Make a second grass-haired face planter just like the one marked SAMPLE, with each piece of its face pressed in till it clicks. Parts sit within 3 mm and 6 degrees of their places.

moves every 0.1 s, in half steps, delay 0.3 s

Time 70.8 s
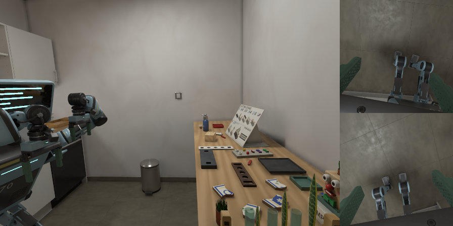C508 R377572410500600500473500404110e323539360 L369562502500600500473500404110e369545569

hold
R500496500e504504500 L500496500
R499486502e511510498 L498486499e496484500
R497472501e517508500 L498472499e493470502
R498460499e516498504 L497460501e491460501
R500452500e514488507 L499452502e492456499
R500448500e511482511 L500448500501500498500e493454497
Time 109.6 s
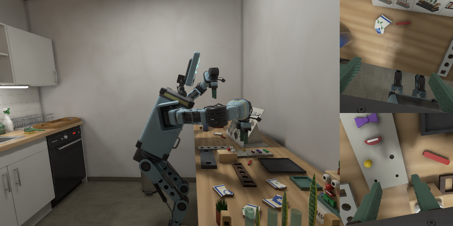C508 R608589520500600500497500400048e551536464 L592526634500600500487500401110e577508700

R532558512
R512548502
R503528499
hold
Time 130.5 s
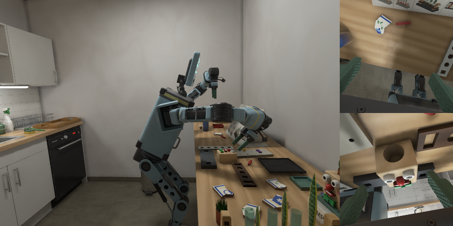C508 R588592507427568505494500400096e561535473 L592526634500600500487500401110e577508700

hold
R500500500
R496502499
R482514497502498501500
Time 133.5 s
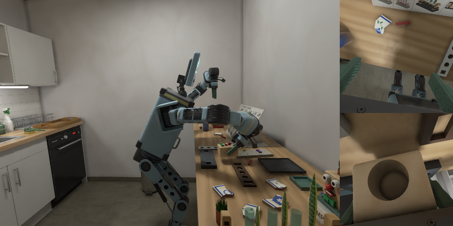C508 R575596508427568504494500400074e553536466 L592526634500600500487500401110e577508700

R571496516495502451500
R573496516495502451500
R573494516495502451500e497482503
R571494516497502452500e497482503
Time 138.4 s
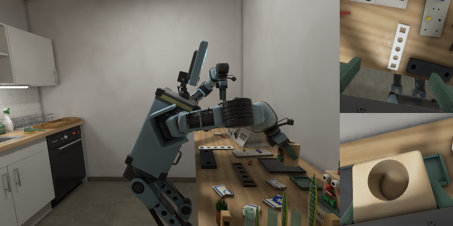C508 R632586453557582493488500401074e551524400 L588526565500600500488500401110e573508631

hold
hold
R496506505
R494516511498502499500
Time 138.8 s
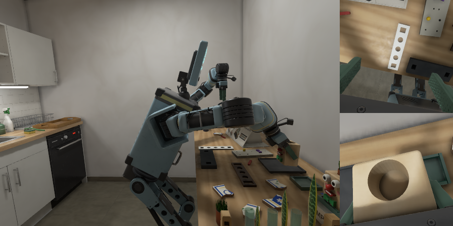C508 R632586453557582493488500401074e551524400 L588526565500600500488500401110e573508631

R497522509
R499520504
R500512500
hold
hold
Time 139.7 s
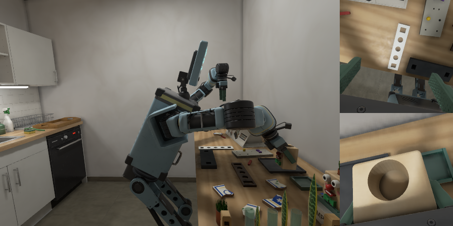C508 R632591454557582492487500401074e553526401 L588526565500600500488500401110e573508631

R526506424499498491500e473512475
R523514432498498493500e478516479
R518522447498500493500e483518483
R509530471e495518492
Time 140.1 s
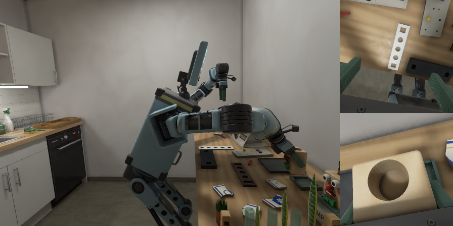C508 R636592443561579492487500401074e549528397 L588526565500600500488500401110e573508631

R503532491e501514498
R500530500
R499524502
hold
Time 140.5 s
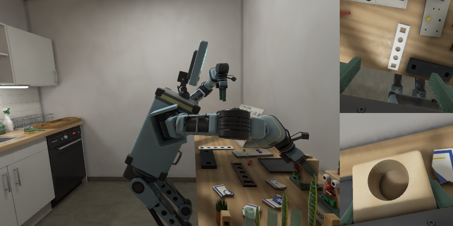C508 R639598434564577492488500401074e546533394 L588526565500600500488500401110e573508631

R497510501
hold
hold
R497510501497500501520
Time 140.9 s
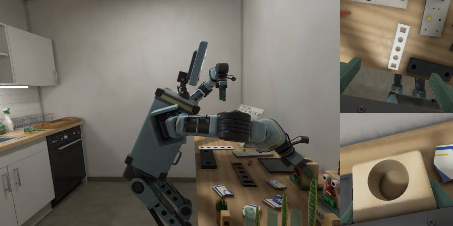C508 R639600434564576493488501401074e546534394 L588526565500600500488500401110e573508631

hold
R500510500
hold
R500494500
R500472500
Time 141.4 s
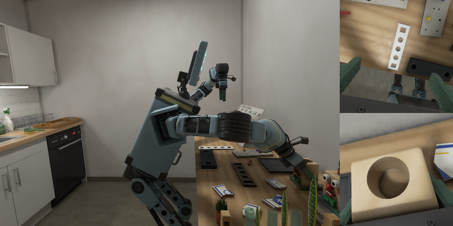C508 R639602434564577492488500401094e546535394 L588526565500600500488500401110e573508631

R500446500
R499420502e486464497
R496404499502500501470e482452497
R482408491501498503500
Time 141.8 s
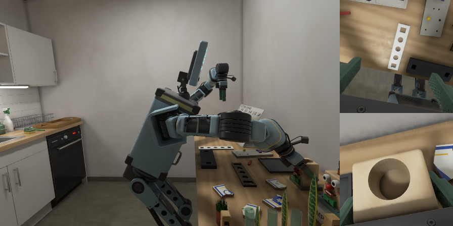C508 R639599434564577492488500401094e546534394 L588526565500600500488500401110e573508631

R459428483499496508500
R432464470500494513500
R410498460500492517500
R399512456499492519500
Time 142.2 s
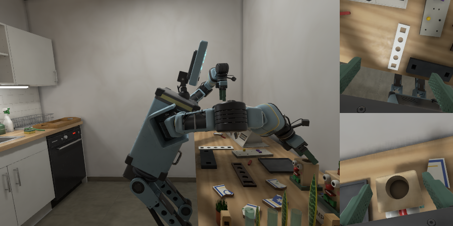C508 R638580433563577493488500401074e541525392 L588526565500600499488499401110e573508631

R397514455499492519500e417518465
R399514456501492520500e418528469
R396514457501492522500e417546471
R395514455499492521500
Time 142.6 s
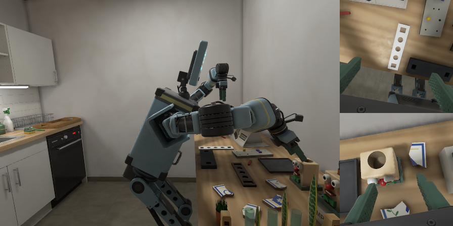C508 R617577424553585496495498400064e521527382 L588526565500600500488500401110e573508631

R398514453499492519500
R397512455499492519500
R397512455499490521500
R398512453499490521500
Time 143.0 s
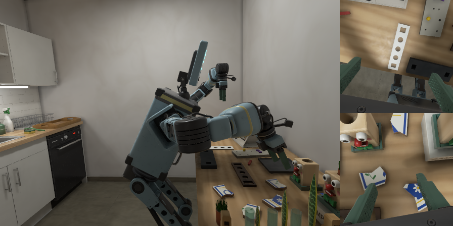C508 R594579414541591498501497400064e502538377 L588526565500600499488499401110e573508631

R396512453499492521500
R395512455499492521500
R395512455499492521500
R396512453499492519500
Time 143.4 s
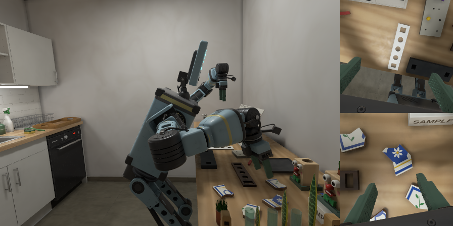C508 R572582404528596500509497400064e484547378 L588526565500600499488499401110e573508631

R396510453499492519500e424516527
R397510455499492521500e421492528
R402512455499494521500e425476530
R423516465499496515500e441476527
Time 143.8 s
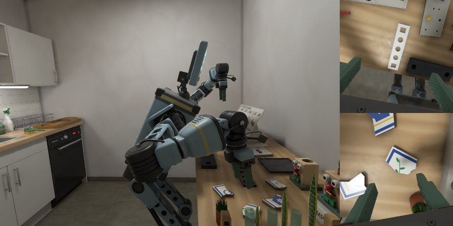C508 R552584396516599501515498401064e471554381 L588526565500600499488499401110e573508631

R453520478498496510500e461480520
R479514488e484484509
R493506495
hold
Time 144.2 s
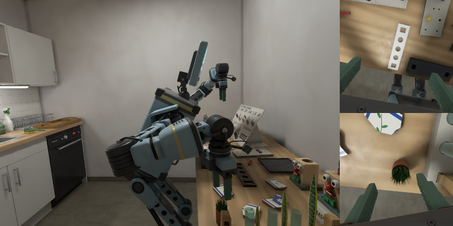C508 R531587387503600501520500402064e455551388 L588526565500600500488500401110e573508631

hold
R515514501
R525530501
R518542498
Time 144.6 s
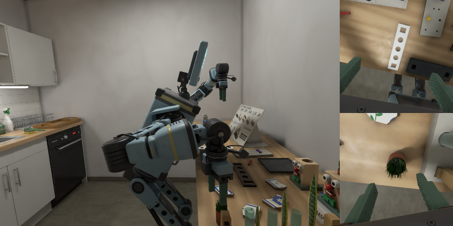C508 R528589385500600500521500402064e453549389 L588526565500600500488500401110e573508631

R505548498
R500548500e497506501
R499542502
R500526500
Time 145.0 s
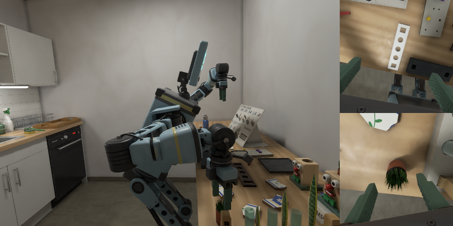C508 R532594385500600500521500402064e455548388 L588526565500600500488500401110e573508631

hold
hold
R500498500500500500471
hold
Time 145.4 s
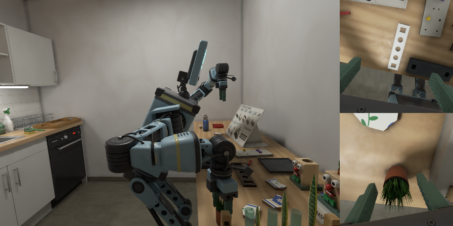C508 R532603385500600500521500402064e455549388 L588526565500600500488500401110e573508631

hold
hold
hold
hold
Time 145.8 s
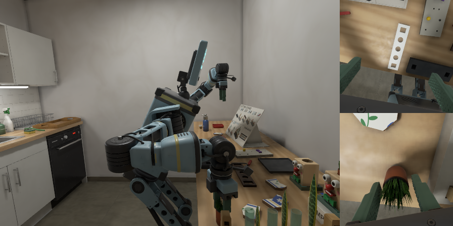C508 R532603385500600500521500402041e455549388 L588526565500600500488500401110e573508631

R500474500
R502446501
R503420503
R511404506
R537410516
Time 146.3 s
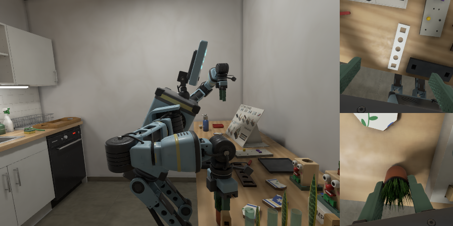C508 R532601385500600500521500402037e455548388 L588526565500600500488500401110e573508631

R562430527
R582458537
R595478542
R598488545
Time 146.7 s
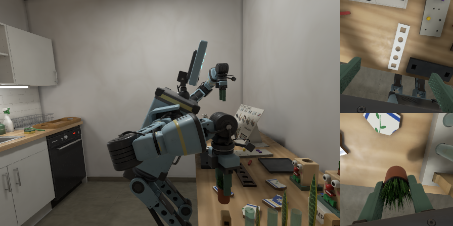C508 R535582387500600500521500402037e461546385 L588526565500600500488500401110e573508631

R597490545
R597490545
R597490545
R597490545
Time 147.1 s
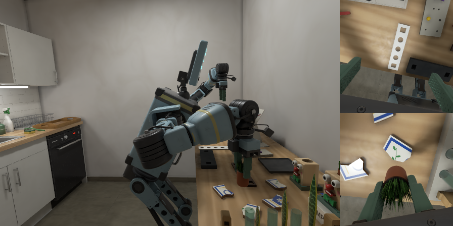C508 R555575396500600500521500402037e483542378 L588526565500600500488500401110e573508631

R597490543e605488516
R597490543e602484523
R597490545e598484530
R595490544e597484538
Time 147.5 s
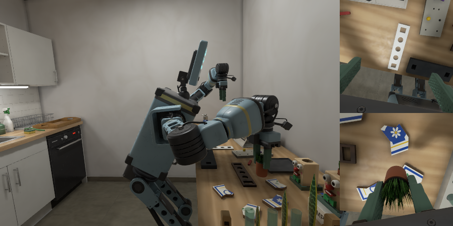C508 R576573406500600500521500402037e508540378 L588526565500600500488500401110e573508631

R595488544
R597488545
R597492545
R595490542
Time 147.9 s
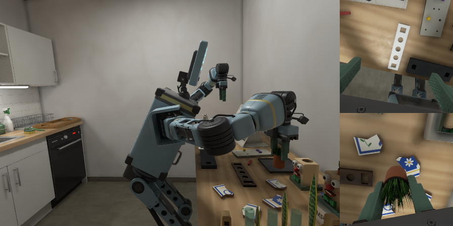C508 R598571416500600501521501402037e531537384 L588526565500600500488500401110e573508631

R595490542
R595490542
R588496539e565482582
R559518526e541494556
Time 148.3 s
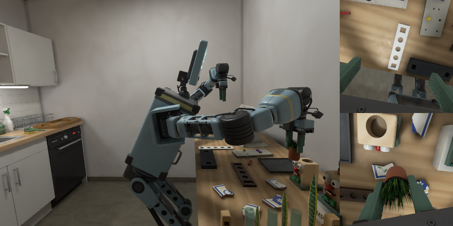C508 R619568425499600501521501402037e551534397 L588526565500600500488500401110e573508631

R526536510
R507526498
R500516496
hold
